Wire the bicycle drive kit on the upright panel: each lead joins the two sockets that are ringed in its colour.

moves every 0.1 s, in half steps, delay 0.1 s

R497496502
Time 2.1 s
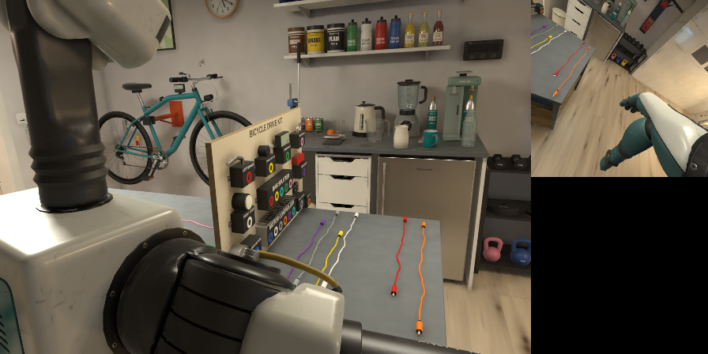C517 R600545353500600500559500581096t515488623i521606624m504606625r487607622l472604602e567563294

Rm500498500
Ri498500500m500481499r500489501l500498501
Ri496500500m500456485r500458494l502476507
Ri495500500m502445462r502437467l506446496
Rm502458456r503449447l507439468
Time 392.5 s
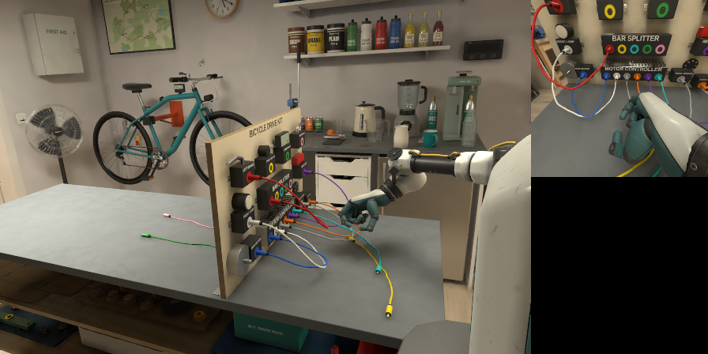C517 R557618495462579452419496558012t517528606i518566608m506543574r490540566l479539559e626560434

hold
hold
hold
hold
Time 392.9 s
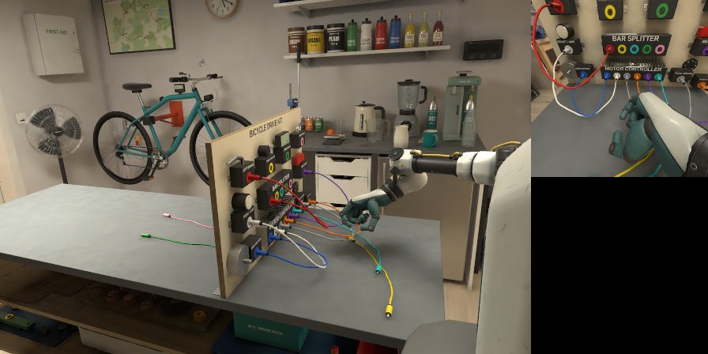C517 R557618495462579452419496558012t517528606i518566608m506543574r490540566l479539559e627560434

hold
R511502496502496499500
R522508494504494495500
R534512494506492494500
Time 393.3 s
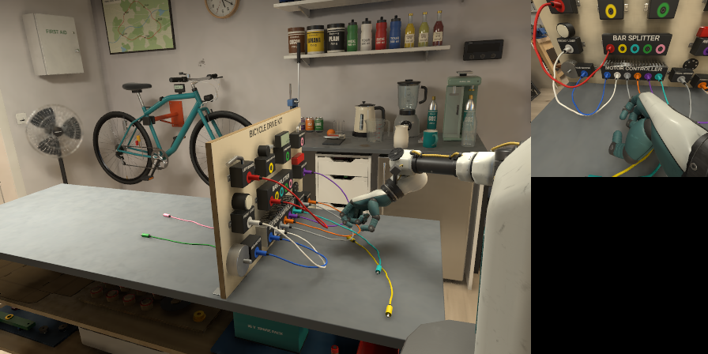C517 R558619495463580452418496557012t517528606i518566608m506543574r490540566l479539559e626560434

R540512492506490494500
R547514493508488493500
R553516491508486490500
R550514491509486492500
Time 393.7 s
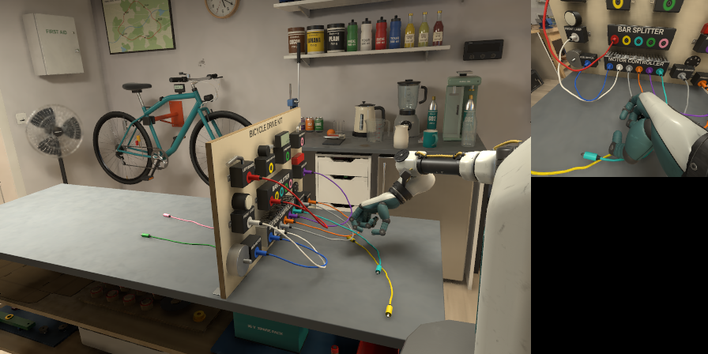C517 R567622494470584454414497551012t517528606i518566608m506543574r490540566l479539559e627559433

R543510490508488493500
R534504491506490494500
R528500492504492495500
R516498492502496496500
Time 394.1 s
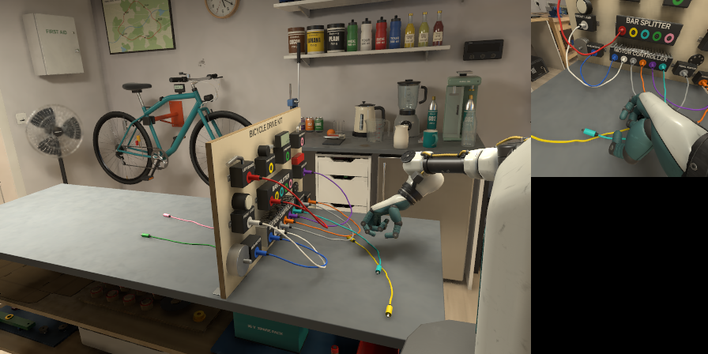C517 R575625493478587456410499544012t517528606i518566608m506543574r490540566l479539559e628557433

hold
hold
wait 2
R500496496
R493504485t500501500i500499500
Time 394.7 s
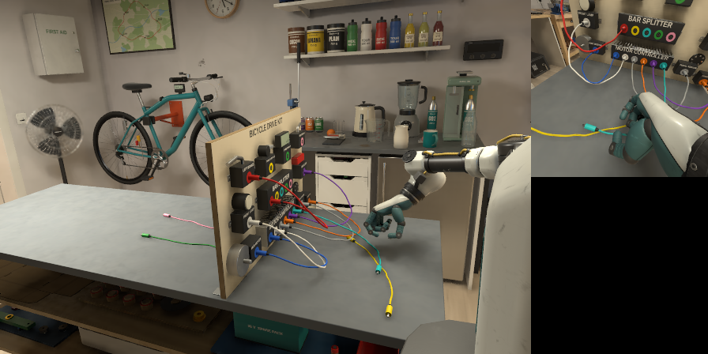C517 R577625493479587456410500543012t517528606i518566608m506543574r490540566l479539559e628556434

R485520467499498503500t500503499i500497499m500500498r500500498l500500499
R477532451t500501500i500499500m500501500r501500500l500499500
R471536440501498502500t500503499i500497499m500500499r500500499l500500499
R473536439t500500501i500499500m500500501r500500501l500500501
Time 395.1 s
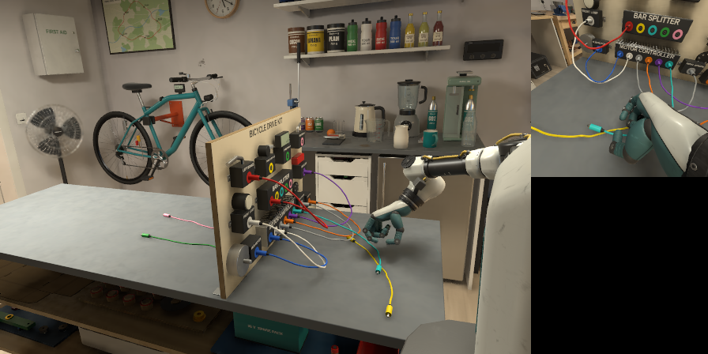C517 R574629489478587455409499542009t517529606i518564607m506543573r490540565l479539559e629554433

R480540447501500497500t500502499i500497499m500500499r500500499l500501499
R489536467t500501501i500499501m500500501r500500501l500500501
R497526483t500501500i500498500r500501500l501500500
R500514496t500499501i500501501r500500501
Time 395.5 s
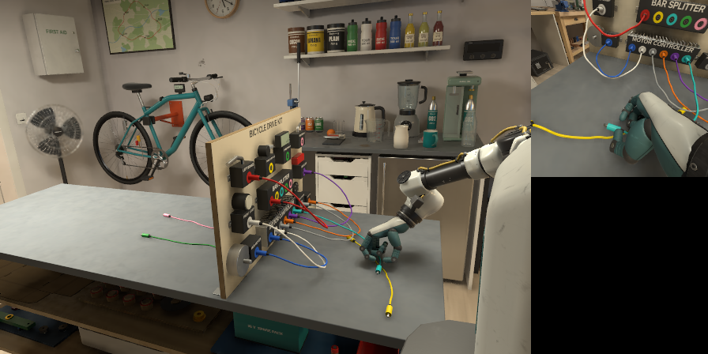C517 R570638479480587456409500542007t517531606i518563607m506543573r490540565l478539559e630551433

R501510497t501500500i500500501
R499506498i500501500
Rt500501500i500499500
R496498498
